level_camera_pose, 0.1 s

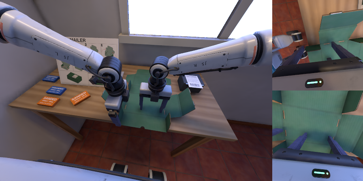R 82 430 268, 0 100 0, 99 0 -16, 95. L -72 410 240, 1 100 6, 16 -6 99, 124. Base. Head 8 47. Camera 1245, 0 73 68, 100 0 0
R520608317500600500599500484095 L482603310501600506516494599124 B500500500 E500500

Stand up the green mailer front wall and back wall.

R521611317500600500599500484096 L482603311501600506516494599124
